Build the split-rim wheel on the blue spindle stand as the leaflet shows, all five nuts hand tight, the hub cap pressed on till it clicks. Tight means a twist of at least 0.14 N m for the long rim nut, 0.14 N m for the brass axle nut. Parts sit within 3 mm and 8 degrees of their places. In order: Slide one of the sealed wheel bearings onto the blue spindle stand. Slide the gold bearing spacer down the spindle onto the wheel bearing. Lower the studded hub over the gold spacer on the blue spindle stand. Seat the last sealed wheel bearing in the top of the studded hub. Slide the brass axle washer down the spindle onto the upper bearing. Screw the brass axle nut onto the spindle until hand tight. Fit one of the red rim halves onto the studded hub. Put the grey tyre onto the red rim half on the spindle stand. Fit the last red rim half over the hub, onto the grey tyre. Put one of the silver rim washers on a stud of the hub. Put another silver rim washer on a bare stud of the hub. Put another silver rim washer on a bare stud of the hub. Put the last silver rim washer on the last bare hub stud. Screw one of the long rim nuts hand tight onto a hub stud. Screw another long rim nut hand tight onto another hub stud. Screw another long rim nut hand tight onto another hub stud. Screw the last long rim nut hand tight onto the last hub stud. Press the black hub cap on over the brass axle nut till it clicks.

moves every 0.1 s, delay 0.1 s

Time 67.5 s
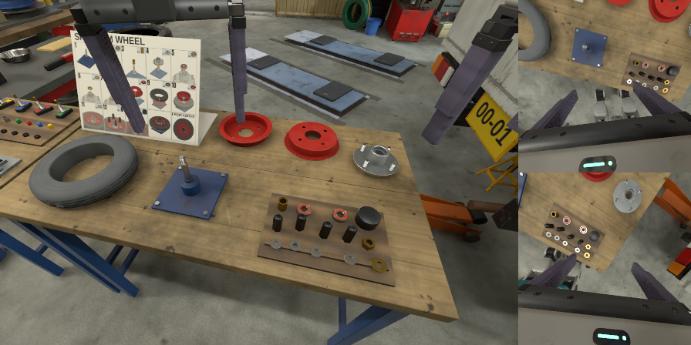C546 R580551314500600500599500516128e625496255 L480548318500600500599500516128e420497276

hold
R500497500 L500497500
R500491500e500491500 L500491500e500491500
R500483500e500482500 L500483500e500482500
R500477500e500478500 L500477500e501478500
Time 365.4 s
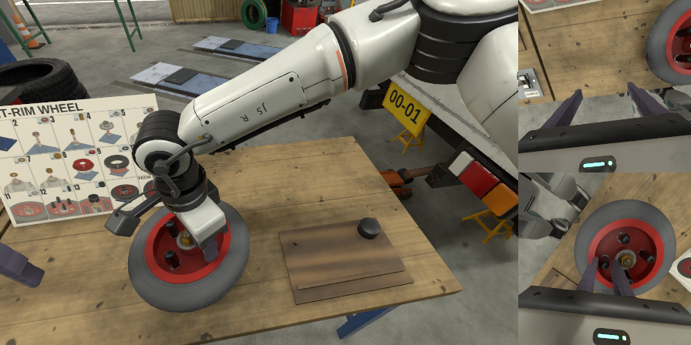C546 R478611300501600500433501575029e546513304 L404594278500600500599500517104e367534213

R502489500
R505480502
R516477510501501501500
R535484511
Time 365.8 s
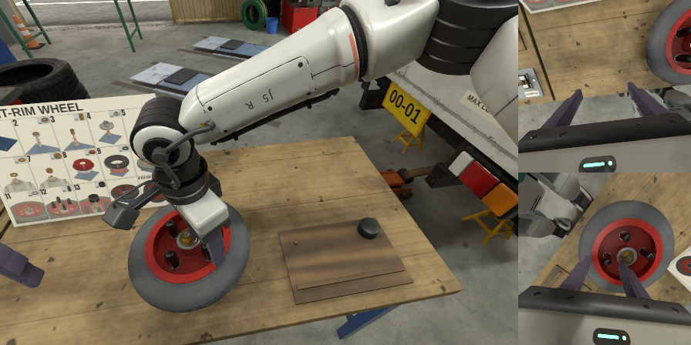C546 R480605300501600500433501574064e548511304 L404594278500600500599500517104e367534213

R551494513500502500500
R559503515500502500500
R561509516500502500500
R562512516
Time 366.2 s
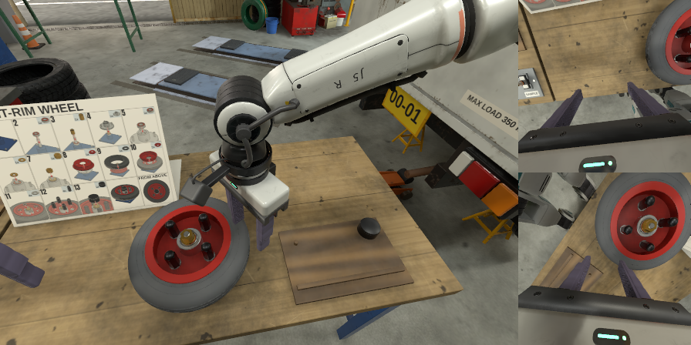C546 R503604306500600500435500576064e569507304 L404594278500600500599500517104e367534213

R562514516500501499500e553505489
R561514515500502499500e551507485
R561514515e552515482
R561514516500501499500e555526478
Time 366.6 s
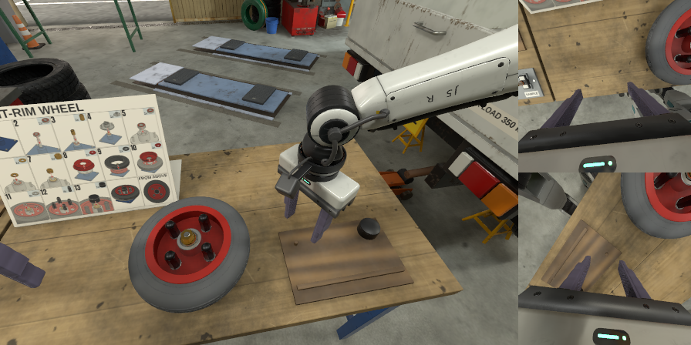C546 R530610313499600500437500577064e594510299 L404594278501600500599499517104e367534213

R562514516500502499500e552532474
R561514515e546527470
R557513514500501499500e538526470
R551512513500502499500
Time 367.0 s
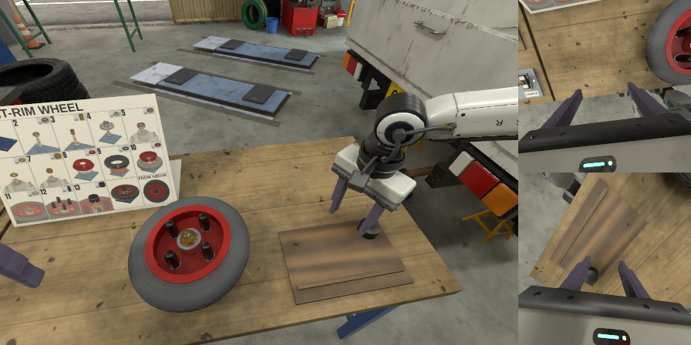C546 R557616319499600500438500578064e617522287 L404594278500600500599500517104e367534213

R542510511
R531507508
R517503505
R505501502
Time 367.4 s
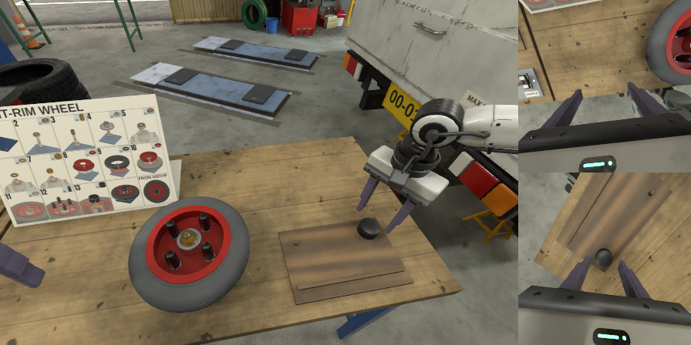C546 R574620323500600500439500579064e627529277 L404594278500600500599500517104e367534213

hold
hold
hold
R499509499
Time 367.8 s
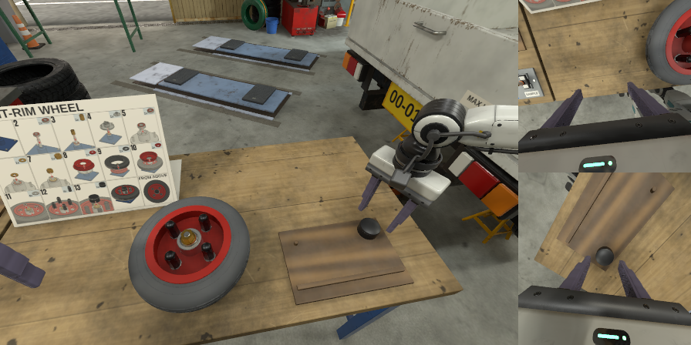C546 R574620323500600500439500579064e628529276 L404594278500600500599500517104e367534213

R499519499
R499523500e499511504
R500522500
R500518500
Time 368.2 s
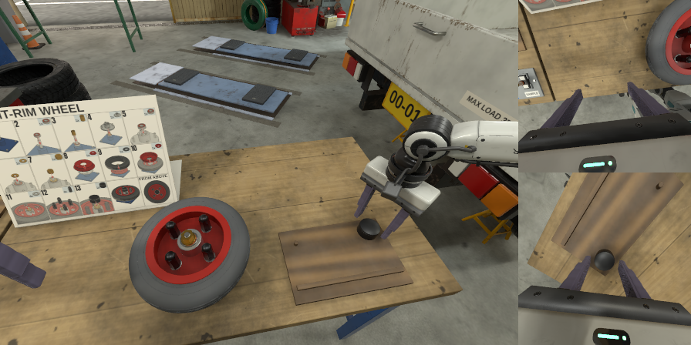C546 R574629323500600500439501579064e627533278 L404595278500600500599500517104e367534213

R500512500
R500506500
hold
hold
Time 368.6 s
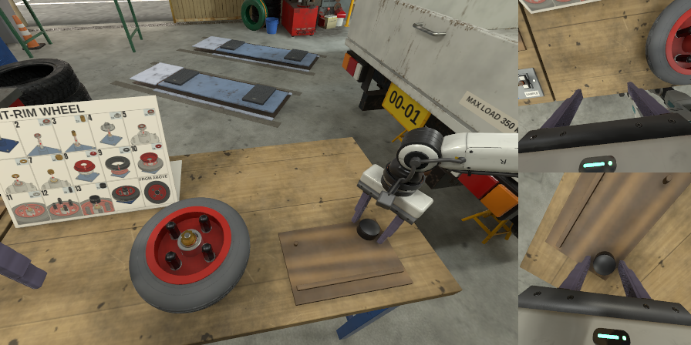C546 R574634323500600500439500580064e626535279 L404595278500600500599500517104e367534213

R500500499500500500474
hold
R500500500
hold
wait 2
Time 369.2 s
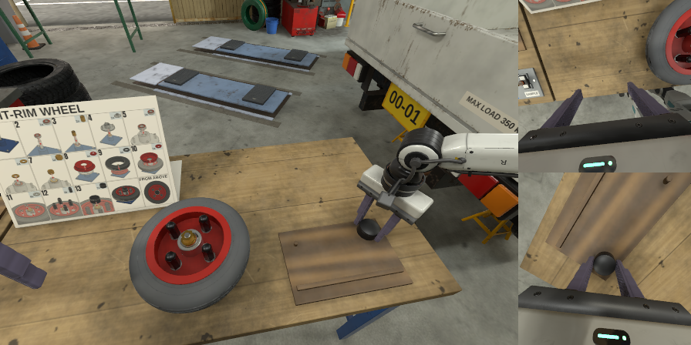C546 R574634323500600500439500580049e626535279 L404595278500600500599500517104e367534213

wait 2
R500490500
R500479500
R497469500
R491464499500498500500
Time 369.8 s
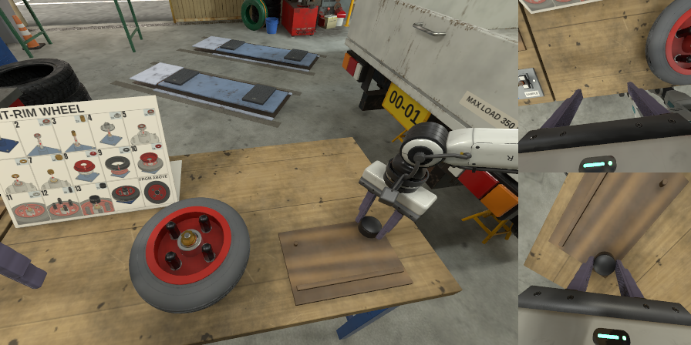C546 R574629323500600500439500580049e627534278 L404595278500600500599500517104e367534213

R474467496500492500500
R457474493500486500500e481485522
R447481492500484499500
R443485491499484500500
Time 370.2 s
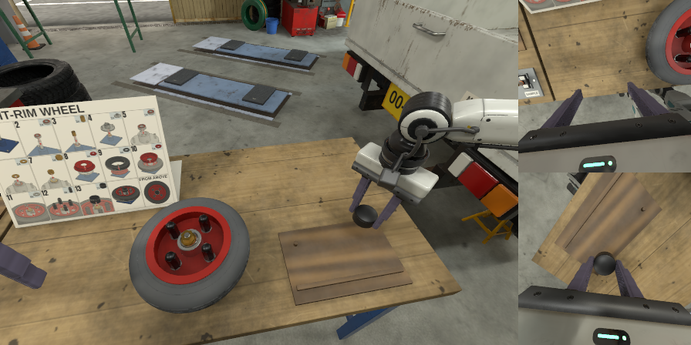C546 R563615322500600501430500572049e624529282 L404595278500600500599500517104e367534213

R442487490499483501500
R442487490500483501500
R442487491500483501500e455488527
R442487491500483501500
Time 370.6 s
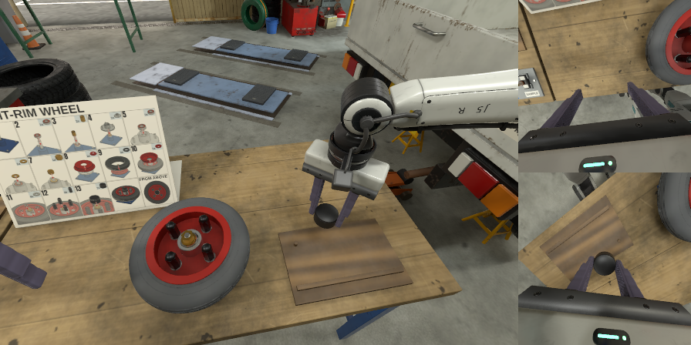C546 R538609317501600500414501552049e607524296 L404595278500600500599500517104e367534213

R443487491500484501500
R443487490500484501500
R442487491500483501500
R442489490500483501500
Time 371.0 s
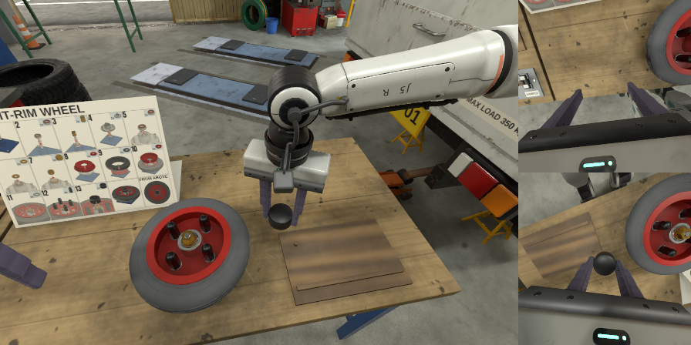C546 R512603314501600500404501528049e585521306 L404595278500600500599500517104e367534213

R442492490500483500500
R443495491500484501500e445498500
R447497492500485501500e450501497
R453498493501487501500
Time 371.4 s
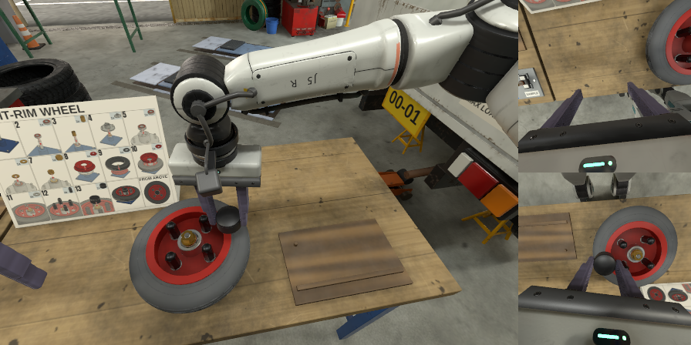C546 R486599309501600500400501502049e559520308 L404595278500600500599500517104e367534213

R462499494501489501500
R472499496500492501500
R485499498500496501500
hold
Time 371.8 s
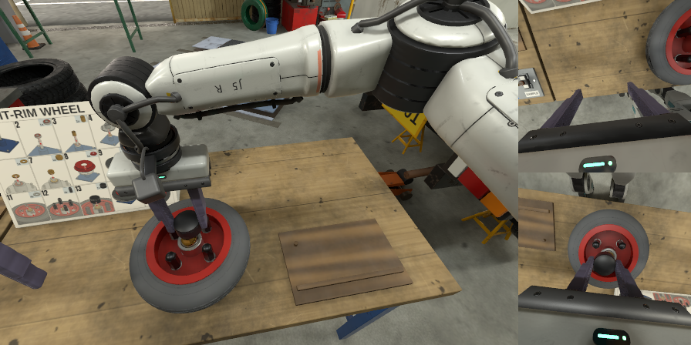C546 R469599307501600500401501485049e543522306 L404595278500600500599500517104e367534213

hold
hold
R500508501
R500515501
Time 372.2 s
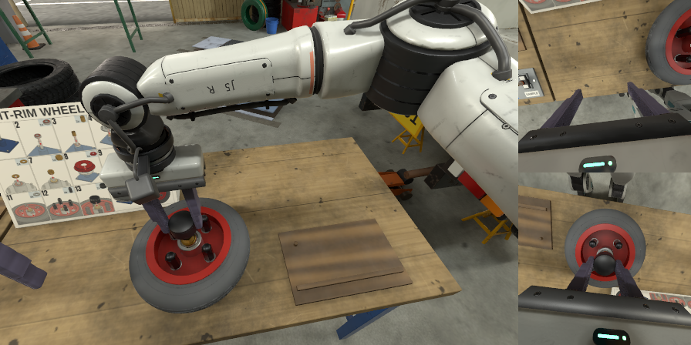C546 R468599307500600500401500484049e542522306 L404595278500600500599500517104e367534213

R500517501
R500515500
R500513500
R500511500
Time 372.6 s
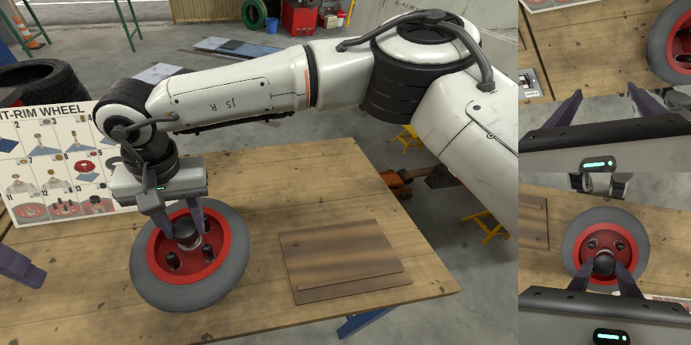C546 R468605307500600500401500484049e541525306 L404595278500600500599500517104e367534213

R500509500
R500508500
R500507500
R500506501
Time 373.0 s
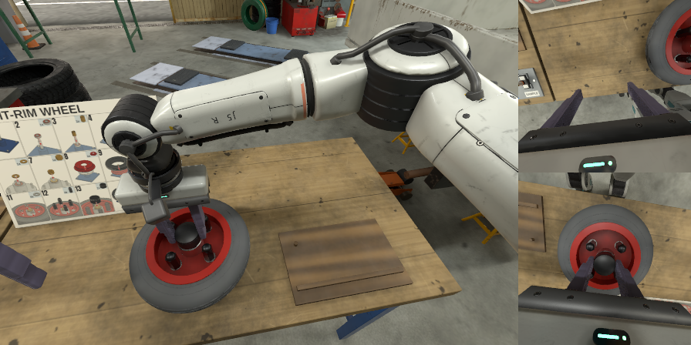C546 R468610307500600500401500484049e541528306 L404595278500600500599500517104e367534213

R500507501
R501509501
R501509501
R501511501
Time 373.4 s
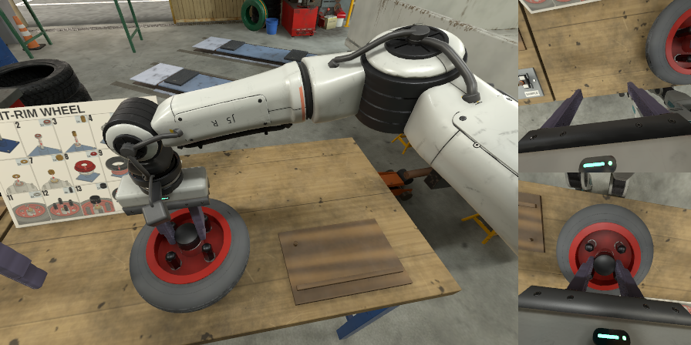C546 R467610307500600500401500485049e541528307 L404595278500600500599500517104e367534213

hold
R501511501500501500500
R501507501500506500500
R501503501500511500500
R501501501500509500500
R501498501500504500500
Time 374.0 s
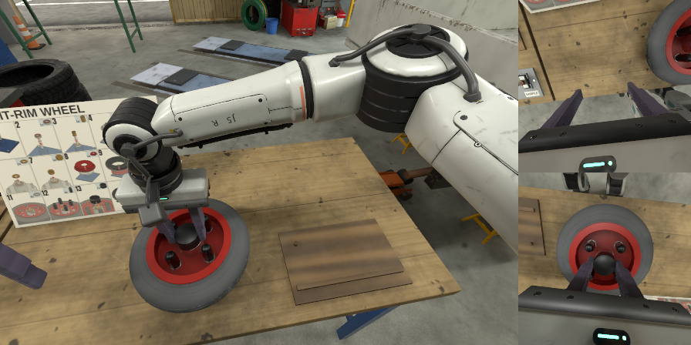C546 R468610307500600500400500492049e541528306 L404595278500600500599500517104e367534213

hold
hold
R500500500500500500500
hold
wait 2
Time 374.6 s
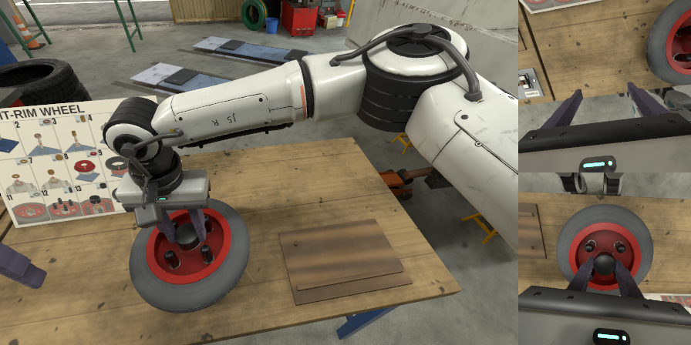C546 R468610307500600500400500495049e541528306 L404595278500600500599500517104e367534213

R500500500500500500513
hold
hold
hold
R500496500
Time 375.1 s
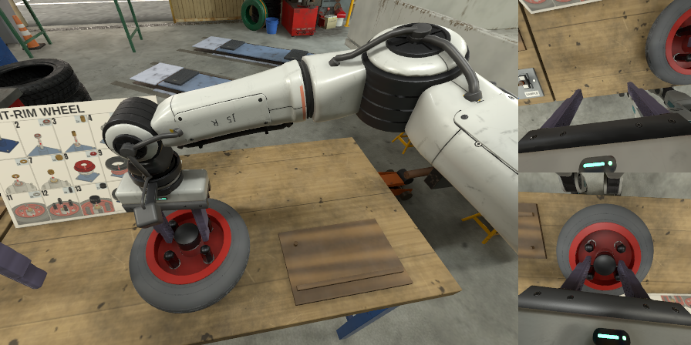C546 R468610307500600500400500495062e541528306 L404595278500600500599500517104e367534213

R501485500
R507477500
R519475500
R534479500
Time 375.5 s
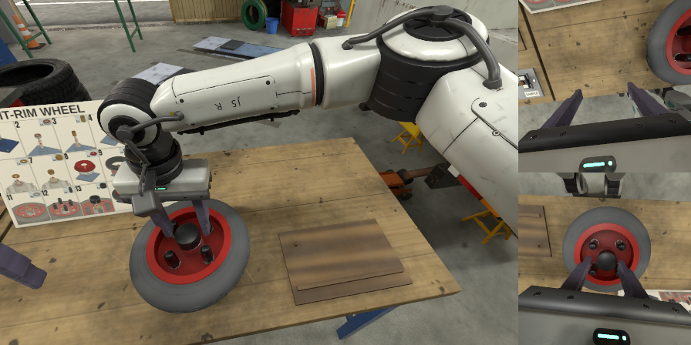C546 R470603307500600500400500495062e543524306 L404595278500600500599500517104e367534213

R548486500
R556491501
R560490501
R558487500499501499500
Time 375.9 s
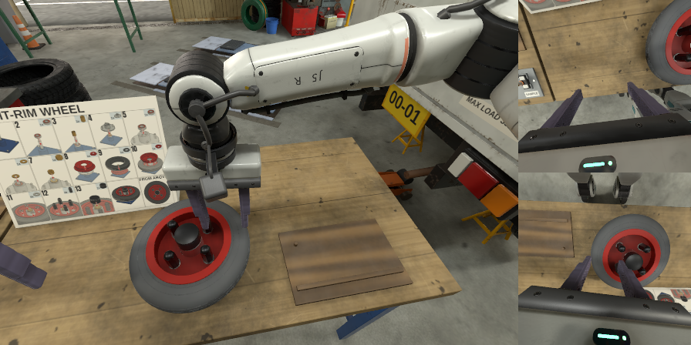C546 R491597307499600501400499495062e563519308 L404595278501600500599499517104e367534213

R552484499
R544484500
R535486500
R525490500
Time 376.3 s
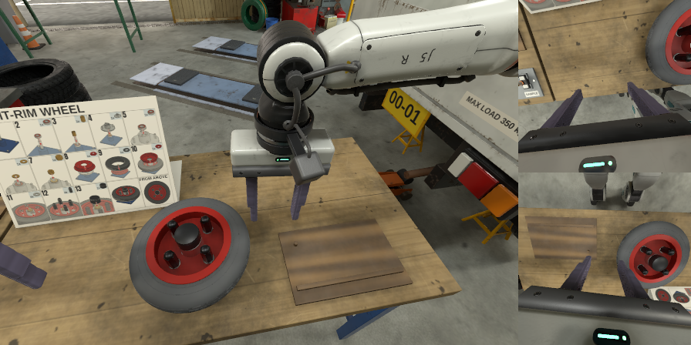C546 R513590307499600501400499496062e586516304 L404595278501600500599499517104e367534213

R512495500
hold
hold
hold
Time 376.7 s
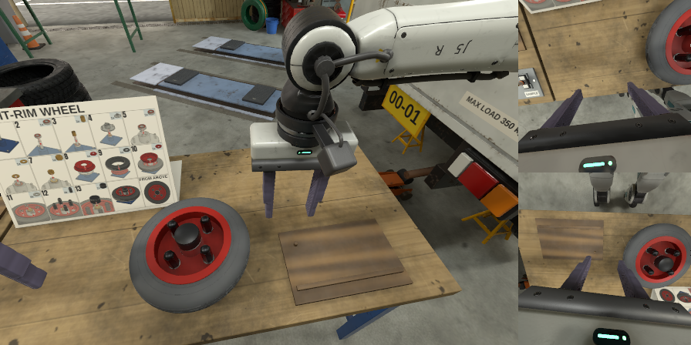C546 R518588307500600500400500496062e592516302 L404595278500600500599500517104e367534213

hold
hold
hold
hold
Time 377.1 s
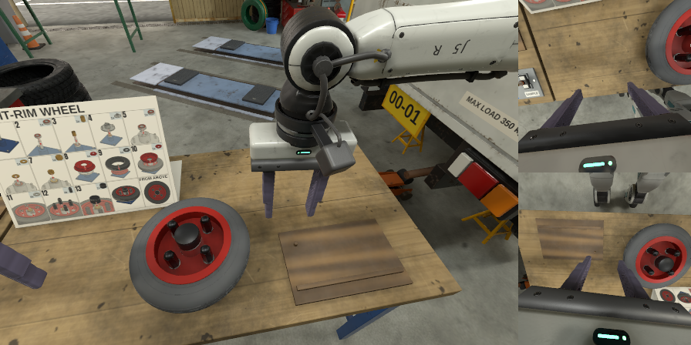C546 R518588307500600500400500496062e592516302 L404595278500600500599500517104e367534213

hold
hold
hold
hold
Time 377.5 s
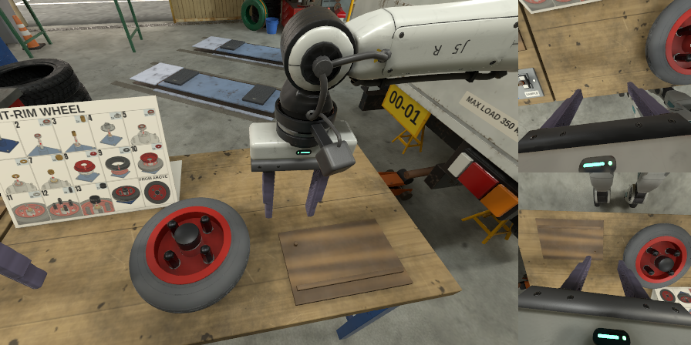C546 R517588307500600500400500496062e592516302 L404595278500600500599500517104e367534213

done
